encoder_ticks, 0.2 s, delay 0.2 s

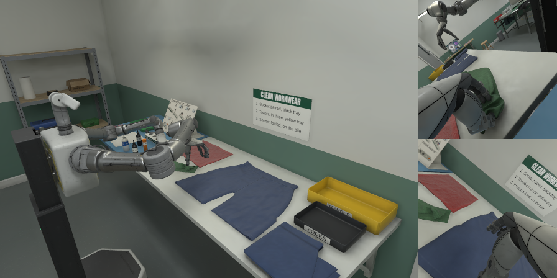R joints 66 88 -55 112 -102 64 -139, 580 -324 191, 0 0 -100, 100 8 0, 104, tips 9 -10 133, 25 111 135, 6 113 135, -12 113 132. L joints 53 44 -37 81 103 -88 -68, 654 203 16, -2 -7 -100, 28 96 -8, 32, tips 16 -33 132, 24 -78 134, 7 -82 134, -12 -81 132. Torso joints 632. Base. Camera -166 -1429 851, 56 73 -38, 78 -63 -6
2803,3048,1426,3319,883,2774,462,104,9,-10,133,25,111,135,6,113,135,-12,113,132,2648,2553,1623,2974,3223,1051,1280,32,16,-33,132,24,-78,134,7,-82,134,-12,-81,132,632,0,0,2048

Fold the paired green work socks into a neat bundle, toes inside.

2803,3047,1425,3318,883,2774,462,104,9,-10,133,25,113,135,6,113,135,-12,113,132,2643,2548,1626,2970,3229,1052,1272,18,15,-39,131,24,-70,133,7,-73,134,-12,-73,131,632,0,0,2048
